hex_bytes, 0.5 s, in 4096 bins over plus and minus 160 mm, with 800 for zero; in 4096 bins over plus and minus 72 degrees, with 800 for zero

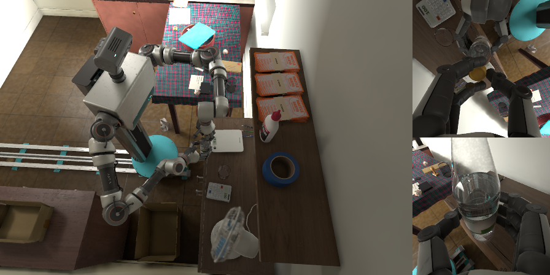R 6 1147 495, 66 38 65, 69 1 -72, 51, tips 0 -38 145, 23 32 146, 0 31 146, -23 31 146. L 7 1020 506, 1 100 -1, -75 1 66, 25, tips 0 16 144, 23 -1 143, 0 -27 148, -23 3 140. Base. Camera 1370, 1 90 44, 100 -1 0

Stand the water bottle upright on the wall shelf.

800800800800800800B668008008008008008008008008008008008007F180777A800800800BA38008B982480077081580072282480075C81E800800800
